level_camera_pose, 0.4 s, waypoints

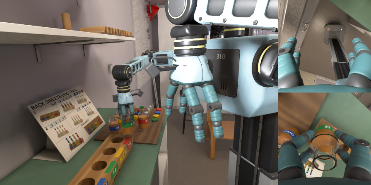R -80 326 793, 1 100 1, 32 0 -95, 38, tips 19 -27 130, 19 27 131, -19 27 131, -19 -26 131. L 96 155 352, 0 100 0, -26 0 96, 112, tips 19 66 131, 19 -66 131, -19 -66 131, -19 66 131. Base. Camera 485, -2 25 97, 100 6 0
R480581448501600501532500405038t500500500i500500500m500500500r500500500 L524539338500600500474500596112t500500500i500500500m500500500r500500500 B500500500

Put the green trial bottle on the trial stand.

R460580408500600500532500405024t499517495i500474491m500474491r500525491
